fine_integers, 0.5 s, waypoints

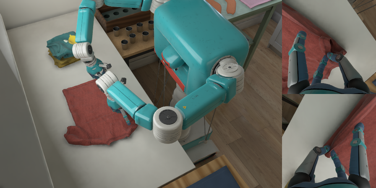R 425 -171 823, -30 -1 -95, 95 0 -30, 0, tips 0 -5 124, 82 0 119, 0 8 124, -82 0 119. L 418 85 856, -22 1 -97, -97 3 22, 0, tips 0 2 123, 76 0 122, 0 -8 125, -75 0 122. Base. Camera 626 697 1799, -27 -55 -79, -90 43 1
42547,-17060,82334,-20515,-20615,3252,0,0,-484,12383,8219,0,11933,0,822,12439,-8248,0,11914,41781,8453,85590,20707,-21402,-2487,0,0,174,12311,7568,0,12198,0,-788,12530,-7516,0,12168,0,0,0

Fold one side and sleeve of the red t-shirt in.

44234,-17082,81476,-20034,-20118,4197,0,0,2048,10394,8447,0,11770,0,-2864,9280,-8498,0,11733,44919,8578,83896,18758,-22378,-3566,0,0,-2164,10390,7559,0,12205,0,3024,9207,-7585,0,12154,23,-1,6
